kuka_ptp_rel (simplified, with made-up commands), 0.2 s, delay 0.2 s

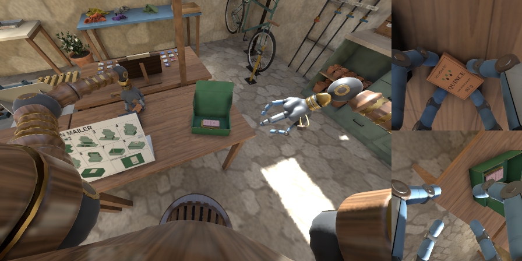R joints 84 83 -91 120 104 -70 2, 566 -334 999, 12 48 -87, 84 42 35, 80, tips 0 -50 179, 50 0 179, 0 50 179, -49 0 179. L joints 56 81 -102 69 86 -75 -94, 763 518 818, 0 0 -100, 32 95 0, 56, tips 0 37 179, 53 0 179, 0 -39 178, -49 0 179. Torso joints 308. Base. Camera 107 7 1541, 56 6 -83, 10 -99 0

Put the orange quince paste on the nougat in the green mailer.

L: PTP_REL {A1 0.18, A2 0.20, A3 0.15, A4 0.42, A5 0.03, A6 -0.23, A7 0.20}
L: GRIP(38.7)
